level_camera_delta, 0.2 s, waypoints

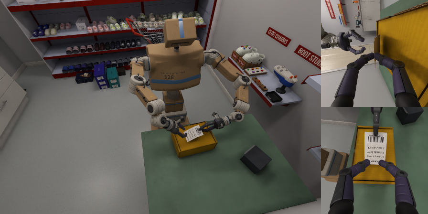R 130 783 467, 65 74 16, 24 0 -97, 20, tips 0 -19 146, 0 18 147. L 241 807 492, -94 26 -22, 25 97 6, 0, tips 0 6 145, 0 -6 146. Base. Camera 961, -2 76 65, 100 2 0

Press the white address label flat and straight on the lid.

R511524502500500500500t500500500i500501500 L503514500502500491500t500494498i500511495
